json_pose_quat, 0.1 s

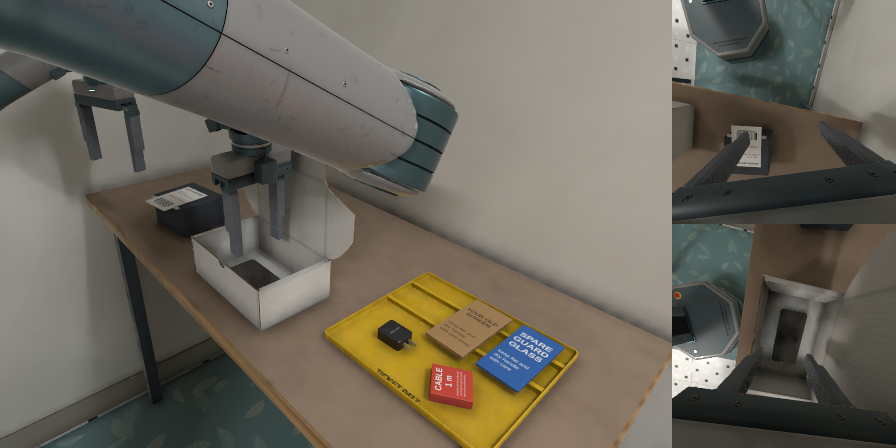R 594 -102 109, 1 0 -100, 96 -29 1, 76. L 651 314 163, 0 0 -100, 0 100 0, 128. Base. Camera 33 -536 502, 80 40 -46, 46 -89 4
{"right": {"position": [0.594, -0.102, 0.109], "rotation": [0.003, 0.803, 0.596, 0.005], "gripper": 0.076}, "left": {"position": [0.651, 0.314, 0.163], "rotation": [0.001, 0.000, -1.000, 0.001], "gripper": 0.128}, "base": [0.000, 0.000, 0.000]}

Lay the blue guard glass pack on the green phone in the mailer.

{"right": {"position": [0.553, -0.152, 0.123], "rotation": [-0.001, 0.746, 0.666, 0.001]}, "left": {"position": [0.651, 0.314, 0.164], "rotation": [0.001, 0.000, -1.000, 0.000]}}
